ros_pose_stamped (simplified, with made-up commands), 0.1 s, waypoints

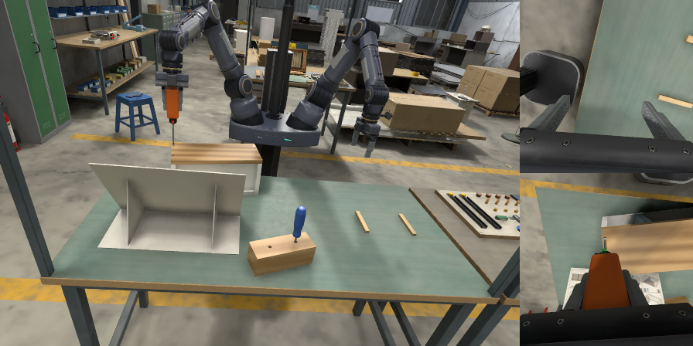R 450 -429 317, 21 2 -98, -18 98 -1, 42. L 407 330 201, 0 0 -100, 98 19 0, 104. Base. Camera 1527 -183 682, -87 8 -49, 3 99 11
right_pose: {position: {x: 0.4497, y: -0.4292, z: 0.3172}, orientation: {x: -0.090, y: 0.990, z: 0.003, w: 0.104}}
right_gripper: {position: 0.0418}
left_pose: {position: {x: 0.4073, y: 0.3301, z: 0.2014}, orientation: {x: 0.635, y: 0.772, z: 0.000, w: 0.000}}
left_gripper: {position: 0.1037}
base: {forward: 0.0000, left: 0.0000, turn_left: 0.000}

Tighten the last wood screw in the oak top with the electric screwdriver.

right_pose: {position: {x: 0.4495, y: -0.4296, z: 0.3027}, orientation: {x: -0.084, y: 0.991, z: 0.006, w: 0.101}}
right_gripper: {position: 0.0320}
left_pose: {position: {x: 0.4086, y: 0.3295, z: 0.2012}, orientation: {x: 0.630, y: 0.776, z: -0.003, w: 0.000}}
base: {forward: -0.0004, left: -0.0001, turn_left: 0.000}
